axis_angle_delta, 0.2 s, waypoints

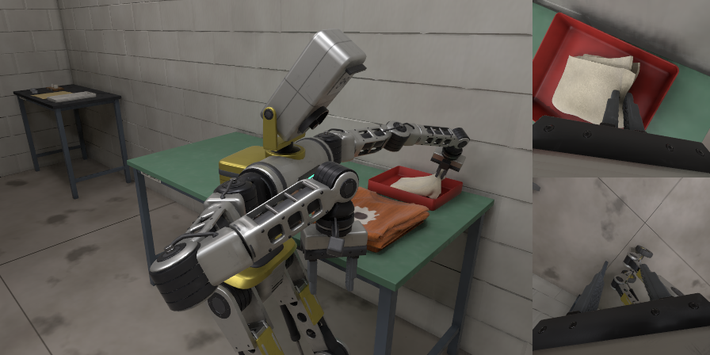R 297 -260 1032, 0 0 -100, -76 -64 0, 59. L 278 810 894, -28 40 -87, 96 6 -28, 9. Base. Camera 563 -862 1506, -52 77 -36, 83 55 -2

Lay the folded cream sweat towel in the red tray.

right position: 0.0 0.1 0.0; rotation: -0.09 0.01 1.00 0.2
left position: 0.4 0.1 -1.2; rotation: 0.88 -0.48 0.01 1.1; gripper: 0.5
base: 0.0 0.0 0.0
